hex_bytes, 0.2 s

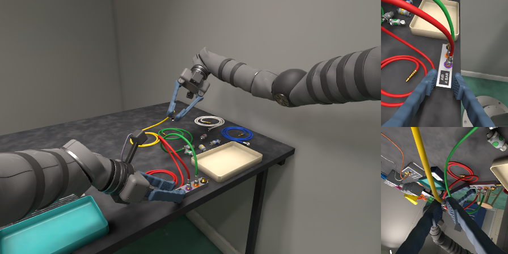R -44 242 666, -41 54 -74, 85 51 -10, 10. L -37 372 465, 64 59 49, 61 0 -79, 27. Camera 396, 1 39 92, 100 -1 0

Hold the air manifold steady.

7B782F7FB77F81164DF03800800800800800800DD1
